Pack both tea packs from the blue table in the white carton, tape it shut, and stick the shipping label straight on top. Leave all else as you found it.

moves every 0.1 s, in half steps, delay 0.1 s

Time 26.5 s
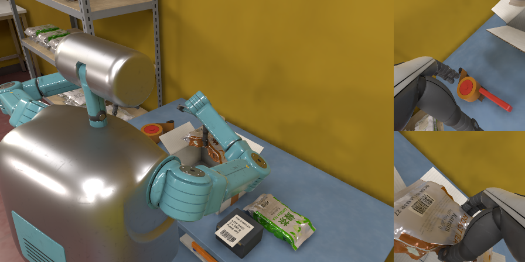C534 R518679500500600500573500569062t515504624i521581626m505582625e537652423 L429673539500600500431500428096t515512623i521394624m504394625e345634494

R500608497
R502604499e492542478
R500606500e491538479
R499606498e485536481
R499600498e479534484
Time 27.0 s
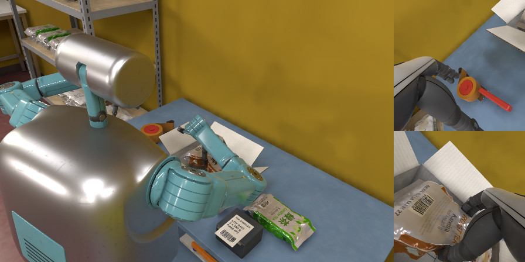C534 R518704500500600499572500569062t515504624i521581626m505582625e535662418 L429673539500600500431500428096t515512623i521394624m504394625e345634494

R499594498e479532487
R500578500e481526492
R500562500e483518496
R500532500
R499510498
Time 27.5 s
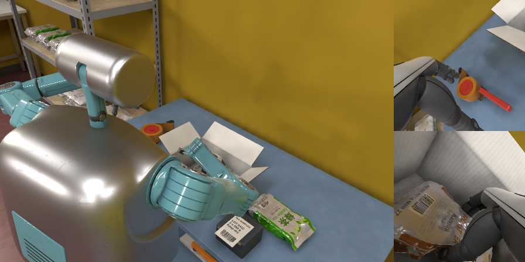C534 R518727500500600499572500569062t515504624i521581626m505582625e530670416 L429673540500600500431500428096t515512623i521394624m504394625e345634494

R500500500
hold
hold
R500500500t500502500i500501500m499501500
Rt500494501i500511501m499510501
Rt500486500i500520500m500521501
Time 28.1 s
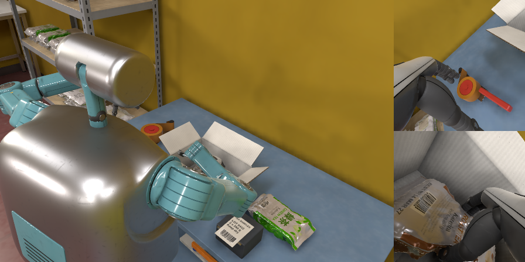C534 R518728500500600500572500569064t515504624i521582626m504583625e529670416 L429673539500600500431500428096t515512623i521394624m504394625e345634494

Rt500485498i500521498m500522499
Rt500488497i500514497m500516498
Rt500493498m500507499
Rt500498499m500501500
Rt500501500
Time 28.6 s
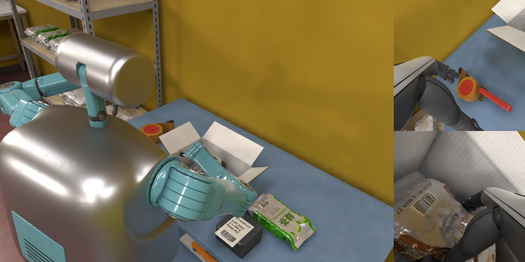C534 R518728500500600500572500569096t515485622i521606624m504608625e529670416 L429673539500600500431500428096t515512623i521394624m504394625e345634494

R500486500
R500458500t500502501
R500426500
R500404500
R500396500500500500500e526464512
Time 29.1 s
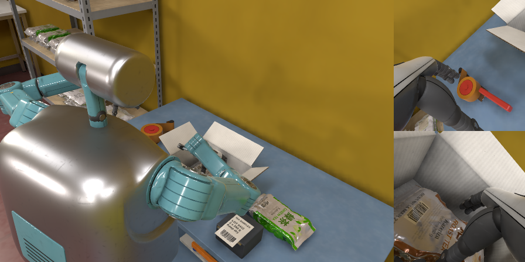C534 R518718500500600500572500569096t515488623i521606624m504607625e531668416 L429673539500600500431500428096t515512623i521394624m504394625e345634494

R500392500e524458519
R500390500e519456520
R500390500e513456523
R500390500e510452525
R498390501e514440527
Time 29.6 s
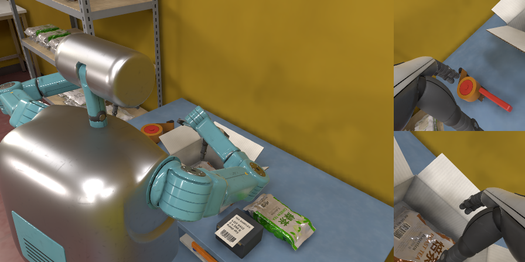C534 R518689500500600500572500569096t515487623i521606624m504607625e537658420 L429673539500600500431500428096t515512623i521394624m504394625e345634494

R498412501e515440521
R500456500e509464511
hold
hold
hold
R534508472t500497498i500503498m500503498
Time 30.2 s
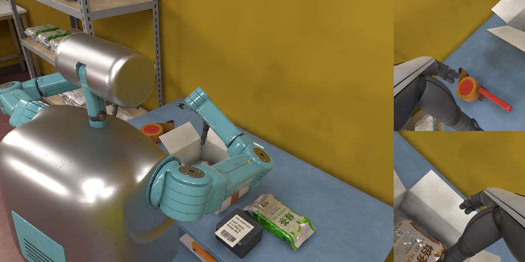C534 R518675500500600500572500569096t515487623i521606624m504607625e539648424 L429673539500600500431500428096t515512623i521394624m504394625e345634494

R568516441500502500500t500492495i500509495m500509495
R587522423t500488493i500514491m500514491
R587520423500502500500t501485491i500517488m500516489e563512409
R584520426500502500500t500484488i500516488m500513490e557504406
R584520426498504501500m500510492e550500404
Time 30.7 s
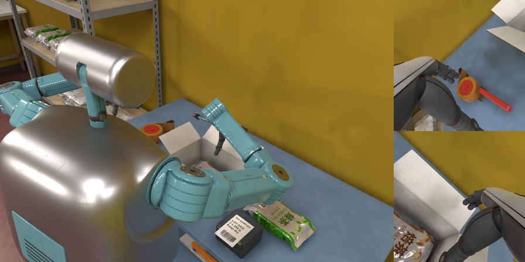C534 R534679486500600501573499568096t515475616i521619615m504620616e551651408 L429673539500600500431500428096t515512623i521394624m504394625e345634494

R585522424
R584522426
R584520426500502500500
R584520426
R585526427500502500500
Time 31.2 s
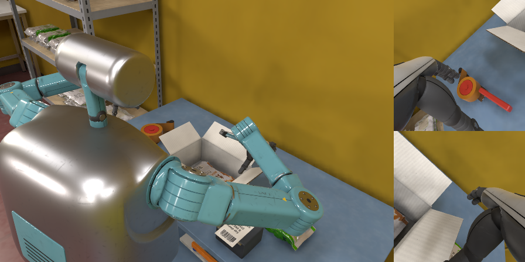C534 R556684467500600500574500567096t515464607i521630607m504630609e562651382 L429673539500600500431500428096t515512623i521394624m504394625e345634494

R579536429500502500500e510476409
R568558441500504500500e503484425
R553580454
R530598473
R511602488
